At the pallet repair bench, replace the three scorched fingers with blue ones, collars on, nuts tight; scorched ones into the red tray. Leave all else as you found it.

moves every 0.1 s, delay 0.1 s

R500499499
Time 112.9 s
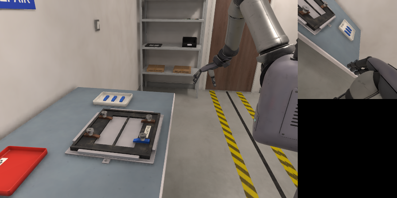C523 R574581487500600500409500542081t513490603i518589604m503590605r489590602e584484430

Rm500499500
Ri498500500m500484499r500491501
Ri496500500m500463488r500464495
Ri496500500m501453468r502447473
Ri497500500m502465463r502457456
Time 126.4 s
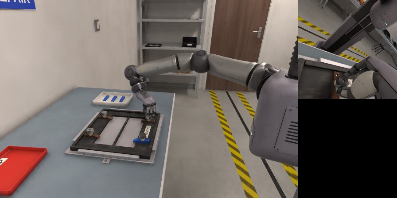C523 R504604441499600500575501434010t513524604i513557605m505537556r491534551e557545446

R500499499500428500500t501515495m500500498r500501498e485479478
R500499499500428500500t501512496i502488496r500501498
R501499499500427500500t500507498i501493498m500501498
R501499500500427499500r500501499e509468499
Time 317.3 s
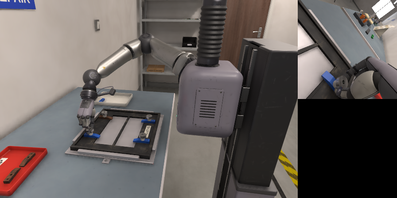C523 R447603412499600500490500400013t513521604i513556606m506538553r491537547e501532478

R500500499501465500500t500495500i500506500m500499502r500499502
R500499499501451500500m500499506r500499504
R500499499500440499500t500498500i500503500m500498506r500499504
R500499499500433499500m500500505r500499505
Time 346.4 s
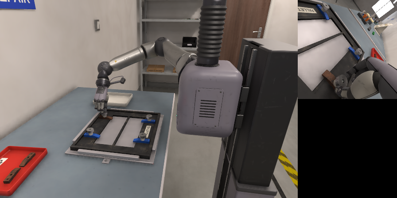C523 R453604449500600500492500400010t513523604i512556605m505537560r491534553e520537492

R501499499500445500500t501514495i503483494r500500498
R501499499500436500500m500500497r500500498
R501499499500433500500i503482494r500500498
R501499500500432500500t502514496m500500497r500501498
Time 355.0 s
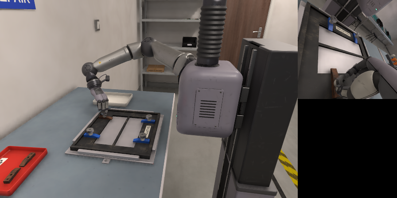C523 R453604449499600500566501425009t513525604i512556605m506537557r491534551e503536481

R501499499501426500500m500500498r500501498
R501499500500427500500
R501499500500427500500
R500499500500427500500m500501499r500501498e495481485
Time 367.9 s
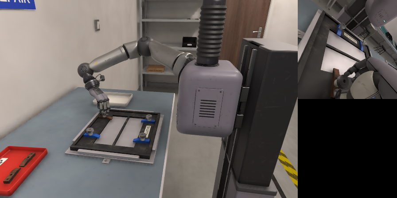C523 R453603450499600501567501426020t512517604i512563606m505537562r491534555e502535480

R501499499499574500500
R501499498499575501500
R500498498499572501500
R500498497498558501500
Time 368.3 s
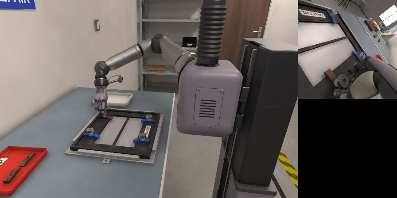C523 R453604450500600502492502400020t512517604i512563606m505537562r491534555e518533490

R500497497498540501500
R500498497499522500500
hold
hold
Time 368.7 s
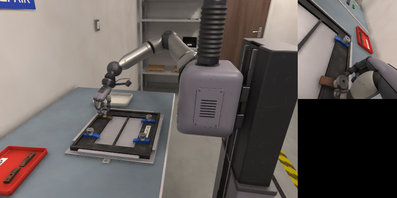C523 R453603449500600500442500418020t512517604i512563606m505537562r491534555e528529493

R500499499500501500500
hold
hold
R500500499500498500500t500504500i500493499
R500500500500497500500
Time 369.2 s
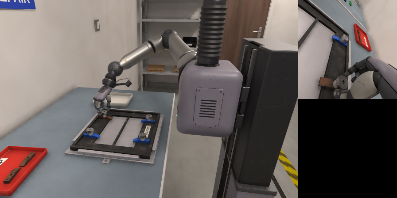C523 R453603449500600500440500420020t512517604i512562606m505537562r491534555e528529492

R500500500500496500500t500504500i500494500
R500499500500495500500t500503500i500496500
R500499499500493500500t500503500i500501500
R500500499500489500500t500499500i500498499
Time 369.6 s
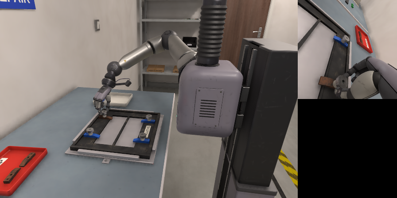C523 R453603449500600500444500417013t513521604i512557606m505537562r491534555e528529493

R500500499500480500500t500504499i501492498m500500499
R500500499500469500500t501510498i502487497m500500497r500500498
R501499499500455500500t501514497i502484496
R501499499500443500500t501514496i503484495m500500497r500500498
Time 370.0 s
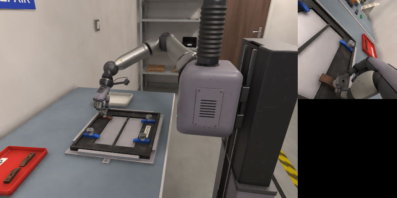C523 R453603449500600500464500407011t513523604i512556605m506537561r491534554e525532492

R501499499500435500500t500514496i503483495m500500497r500500498
R500499499499432500500t500513496i503482494r500500498
R501499499499431500500m500500497r500500498
R501499499499430500500t500511497i503484495r500500498
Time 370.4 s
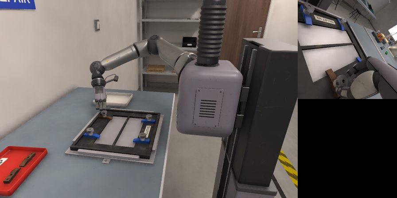C523 R453603449500600501532501405010t514524604i512556605m506537557r491534552e512534487

R501499499500430500500t500512496i503482494m500500497r500500498
R501499499500430500500r500501498
R501499499500430500500t500510497i502485495m500500498r500501498
R500499500500431500500t500509498i502487496m500501498r500501498
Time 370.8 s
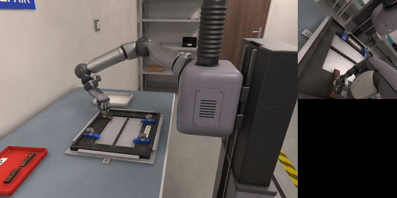C523 R453603449499600500589501454010t513524604i512555605m506537554r491535549e499535477

R500499500500431500500t499504499i501492498
R500499500501431500500m500501500r500501499
R500499500501430500500t500506499i502490498
R500499499501430500500t500505499i501492498
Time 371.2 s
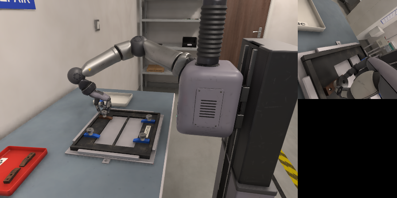C523 R453603449499600499596501527011t513523604i512556605m506538553r491536547e493533469

R500499499500430499500
R499499499500430499500
R500499499500431500500
R500499499500431500500t500508498i502490497
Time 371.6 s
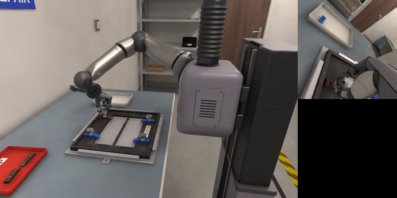C523 R453603450500600499550500587011t513522604i513555605m506538553r491536547e495528469

R500499499500431500500t500506498i501492498
R500499499501430500500t500508498i501491498
R500499498501430500500t501511497i502490497
R501499498500433500500t501513497i502489497e542503534
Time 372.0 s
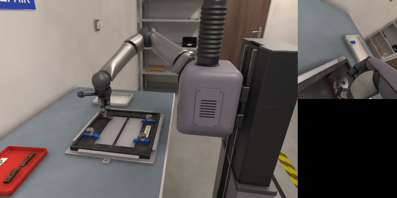C523 R453603450500600500476501597012t513522604i513554605m506538553r491536547e502524475

R501499498500446500500t501514496i502487496
R501499498500462501500t501516496i502485495
R500498498501478501500
R500497498t501515496
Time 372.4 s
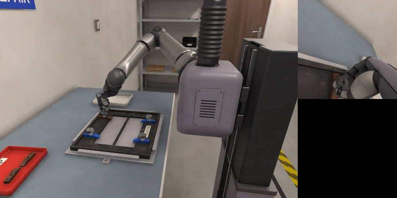C523 R453603449500600500428500569011t513523604i513554605m506538553r491536547e513525484

R500497499t501510497i502490497m500500499
Rt500505499i501494499
hold
Rm500500501
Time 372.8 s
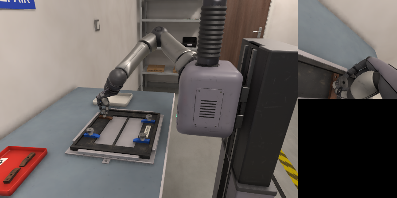C523 R453602449500600500424500564012t513522604i513555605m506538552r491536547e516525485

Ri501494498
hold
Rt501509498i501492498
hold
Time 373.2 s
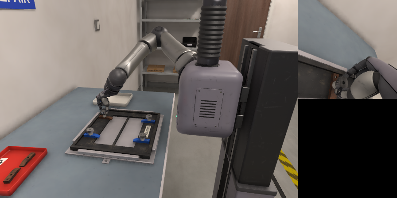C523 R453602449500600500424500565012t513521604i513554605m506538553r491536547e516525485

R501498499
R501496499
R501493499
R500489499
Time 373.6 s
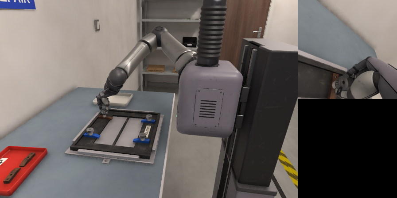C523 R453602449500600500424500565012t513522604i513554605m506538553r491536547e516525485

R502488497500502500500
R506489494500504500500
R512492488500509500500
R520495481500514500500
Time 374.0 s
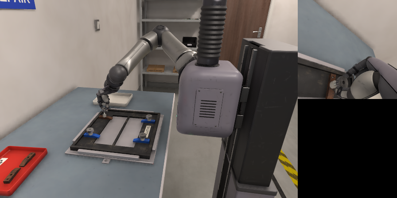C523 R454599449500600500425500566012t513522604i513554605m506538553r491536547e517523485

R526501476500518500500
R530511473500521500500
R528519474500519499500
R523525479500516499500
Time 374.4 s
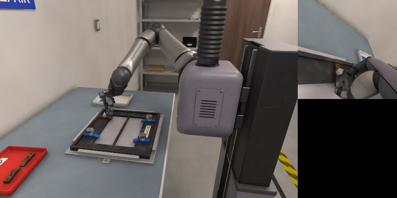C523 R462600442500600500440500580012t513522604i513554605m506538553r491536547e512521481

R515526486500511500500
R509524492500506500500
R504519496
R502514498e492510499
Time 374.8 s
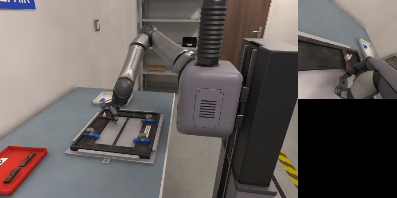C523 R467608437500600500449500586012t513522604i513554605m506538553r491536547e504522475

R500509499
R500504499
hold
hold
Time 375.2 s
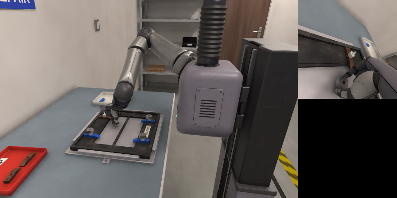C523 R467611437500600500450500586011t513522604i513554605m506538553r491536547e501525475

Rt501506499i501494498
R500499499t500502500i500498500
Rt500499500i500501500
R500498499t500498500i500502500
R500496499t500497500i500503500
R500492499t500496500i500504500
R501487499i500505500m500499504r500499504
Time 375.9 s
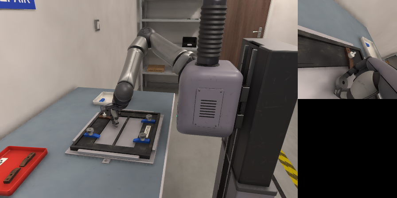C523 R467611437500600500450500586015t513520604i513557605m506538553r491536547e502525475

R500482500t500498500m500500505
R497476502500503500500m500500505r500499505
R492472506500506500500m499500505r500499504
R484473513500512500500r500499504
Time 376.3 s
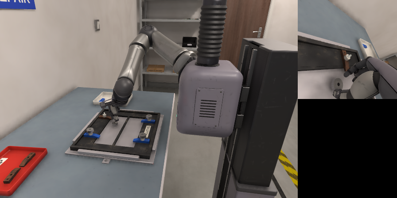C523 R467606437500600500450500587020t513517604i513562605m506538558r491535551e504522476

R477478520500517500500m500499503
R472486525500520500500
R471494526500521500500
R475500522501518500500
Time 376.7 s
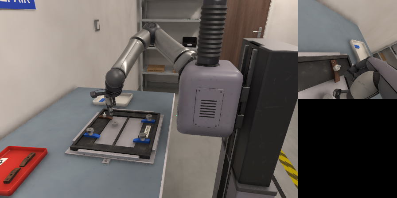C523 R460598443500600499464501593020t513517604i513562606m505537562r491534555e506520476

R482504516501513500500
R489510509501508500500
R495516504
R498519501
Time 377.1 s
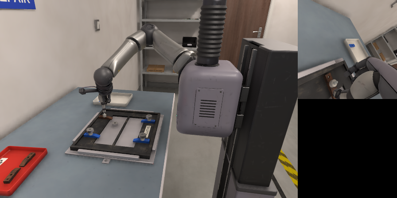C523 R453599449501600500480500598020t513517604i513562606m506536562r491534555e504522475

R500518499
R501514499
R501509499
R500505499
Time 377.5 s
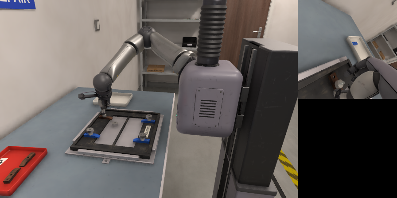C523 R453605449501600500482500598020t513517604i513562606m505536562r491534555e501524474

R500502499
hold
hold
hold
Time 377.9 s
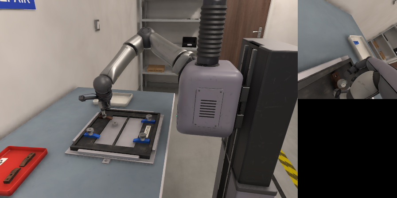C523 R453607449500600500482500598020t513517604i513562606m506536562r491534555e501525474

Rt500505500i500494500
hold
Rt500505500i500494500
Rt500504500i500494500
Rt500504500i500494500
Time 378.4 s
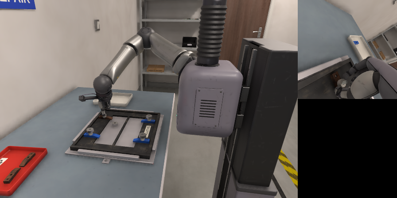C523 R453607449500600500482500598012t513522604i513556606m506536562r491534555e501525474

Rt500504500i501494500
Rt500504500i501494500
Rt500504500i501494500
Rt500503499i500496498
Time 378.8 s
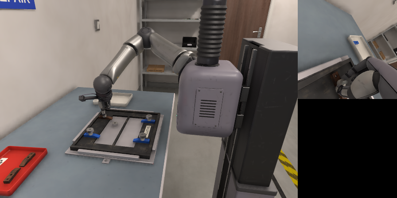C523 R453607449500600500482500598005t513525605i513550606m506536562r491534555e501525474

Rt500507498i501492497m500500498r500500498
Rt500509497i501491496m500500497
Rt501510497i502490497r500500497
R501498498m500500497
